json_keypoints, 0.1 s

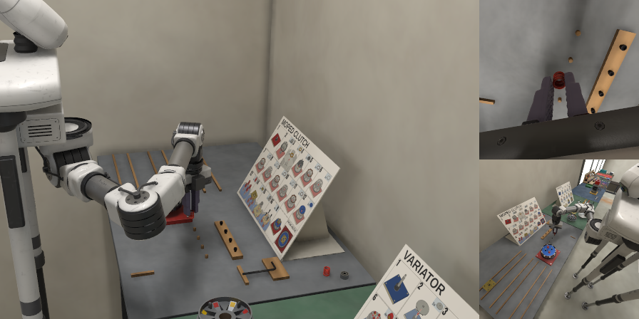R 556 -25 102, 0 -1 -100, 91 41 -1, 16. Base. Camera 229 -1472 903, 28 87 -40, 95 -30 3
{"arm": {"points": [556.2, -23.7, 221.8, 539.6, -32.9, 101.9, 572.7, -17.8, 101.7]}, "base": [0.0, 0.0, 0.000]}

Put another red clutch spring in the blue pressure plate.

{"arm": {"points": [533.7, 30.8, 236.8, 518.5, 23.3, 116.9, 548.0, 36.6, 116.7]}, "base": [-0.1, 0.1, 0.000]}
